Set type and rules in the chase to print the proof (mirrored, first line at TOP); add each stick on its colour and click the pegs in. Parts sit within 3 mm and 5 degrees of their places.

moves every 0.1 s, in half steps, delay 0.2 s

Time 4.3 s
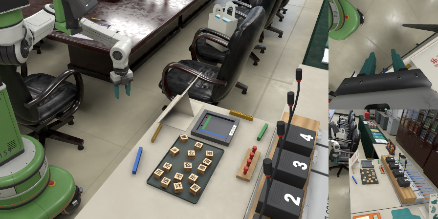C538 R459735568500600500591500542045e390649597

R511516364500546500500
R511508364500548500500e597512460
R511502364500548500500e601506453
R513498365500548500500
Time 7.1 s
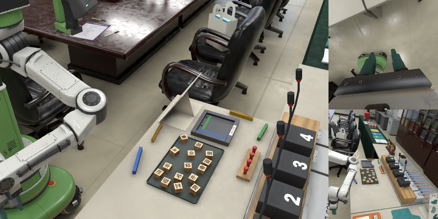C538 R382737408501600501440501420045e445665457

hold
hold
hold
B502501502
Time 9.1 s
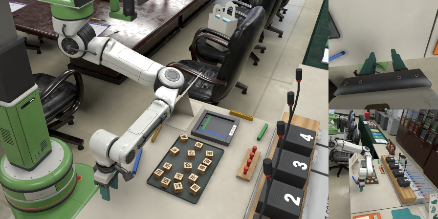C538 R471737438500600500464500407045e521665508

B538526543
B537525541
B536524539
B534523538
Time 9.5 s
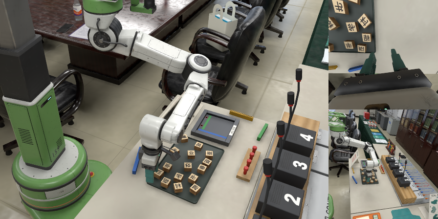C538 R506737459500600500477500403045e546665535

B531522536
B529520532
B526517529
B523515526
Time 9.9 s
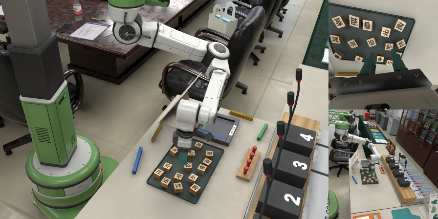C538 R533737481500600500488500401045e564665560

B520513522
B517511517
B513508513
B508505510
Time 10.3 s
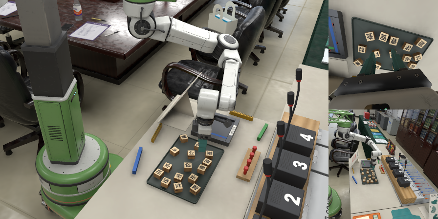C538 R551737498500600500496500400045e574665577

B504503506
hold
hold
hold
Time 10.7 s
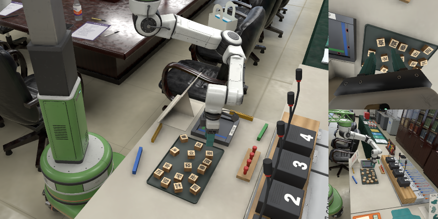C538 R555737503500600500498500400045e577665581

R475506482500500500494
R448514462
R420526440
R409534430
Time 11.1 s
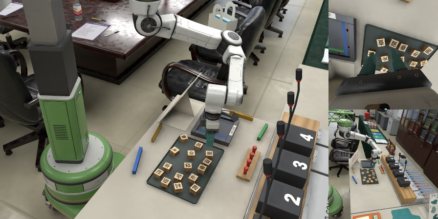C538 R550739499500600500498500400045e576667576

R424542443
R454544467
R483534487
R494518496
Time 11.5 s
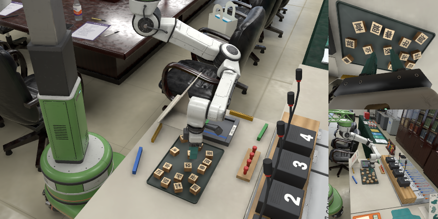C538 R536746488500600500498500400039e572675560

R500508500e500498498
hold
hold
hold
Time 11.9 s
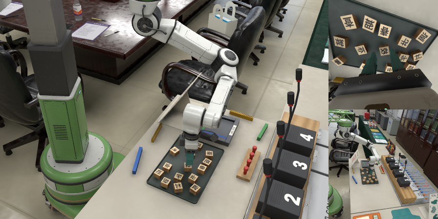C538 R534750487500600500498500400039e571675559

hold
hold
hold
R502498502
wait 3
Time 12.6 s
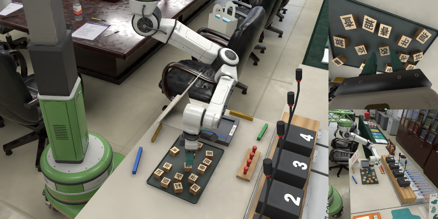C538 R534750487500600500498500400039e571675560

R496508496
R494516494
R494522496
R498524498
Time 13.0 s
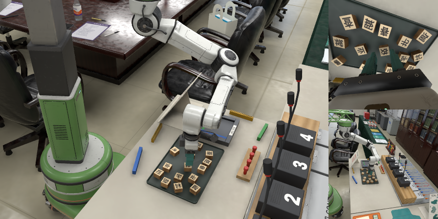C538 R534751486500600500498500400039e570676559

R500526500
R500524500
R500518500
R500512500
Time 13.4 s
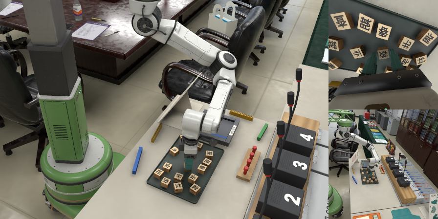C538 R534757486500600500498500400039e569679558

hold
hold
R498498500500500500484
hold
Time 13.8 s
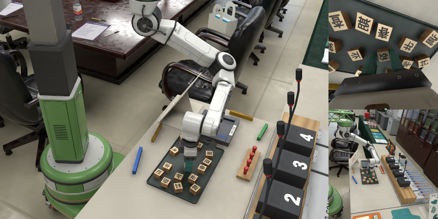C538 R534758486500600500498500400039e569680559

hold
R500500500
hold
hold
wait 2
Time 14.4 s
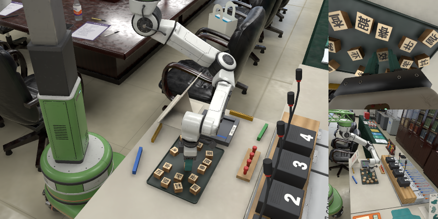C538 R534758486500600500498500400029e569680558

hold
R500500500500500500490
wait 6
R500474500
R504446504500498500500
R518428523500488500500
R539428551502478500500e528460558
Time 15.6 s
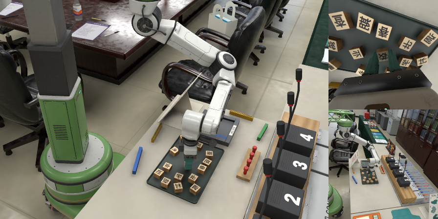C538 R534753486500600500499500400029e570678559

R559450578502466500500
R572478595500458500500
R577496603500454500500
R579500604502454500500
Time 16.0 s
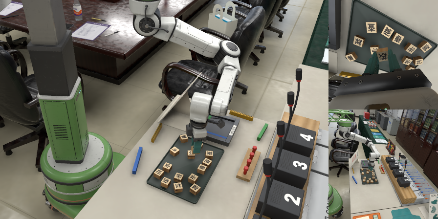C538 R545742501500600499522500402029e574672578

R579500602502454500500
R577500601500454500500e476484615
R577500603500454500500
R579500602500456500500
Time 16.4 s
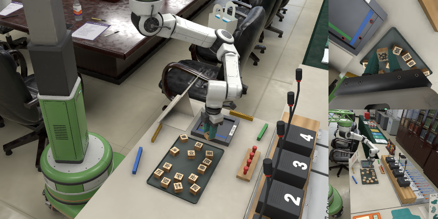C538 R562742523500600500553500415029e570670605

R579500602502454500500
R579500602502454500500
R577502599500456498500
R572506591500460498500
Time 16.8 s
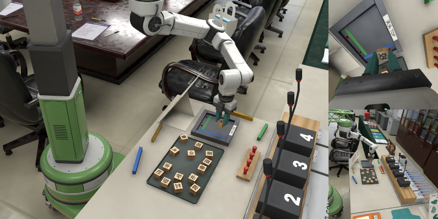C538 R578743545499600500578500438029e561668625

R550516566500470500500
R528524538502482500500e487504513
R511524515e496506502
R504516502e500504498
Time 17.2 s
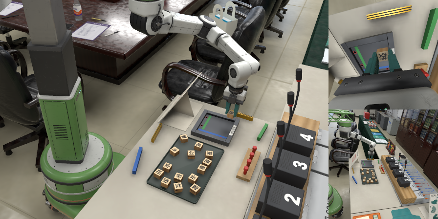C538 R589746560500600500590500457029e555668633

R500508498
R500504500
R500504500
hold
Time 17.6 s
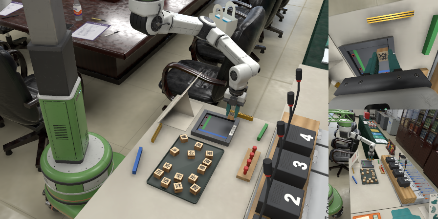C538 R590748561500600501591500457029e555669632

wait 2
R498502498
R498504496
R498510498
R498518500
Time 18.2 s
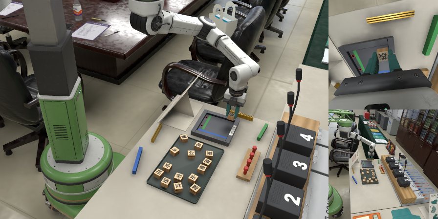C538 R590749560500600501590500457029e555670632

R500524500
R500526500498500500500
R502520500
R504512502
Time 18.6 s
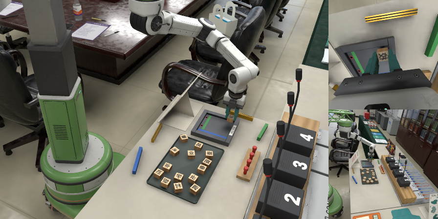C538 R590753560500600500590500457029e554672631

R504506500
R502504500
hold
hold
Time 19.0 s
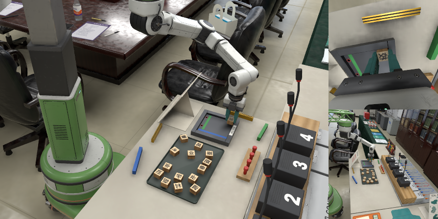C538 R590756560500600500590500457029e554674631

hold
R500500500500500500510
R500500500500500500504
hold
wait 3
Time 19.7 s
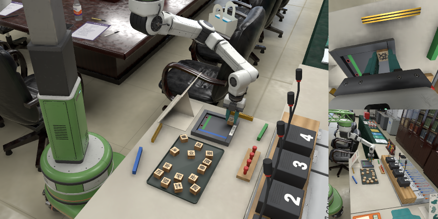C538 R591756560500600500590500457039e554674631

hold
hold
hold
hold
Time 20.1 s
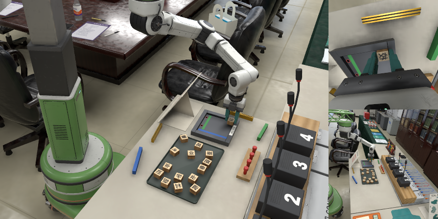C538 R591756560500600500590500457033e554674631

Re510482499
Re526456494
R500498502e535438490
Re537434484
Re535436480
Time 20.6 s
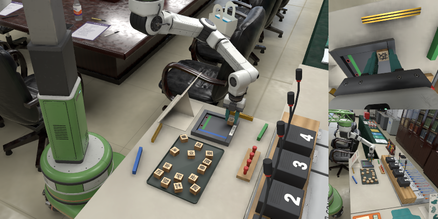C538 R591756560500600500590500457033e559666630

Re534438476
R500498502e532438472
Re524454476
hold
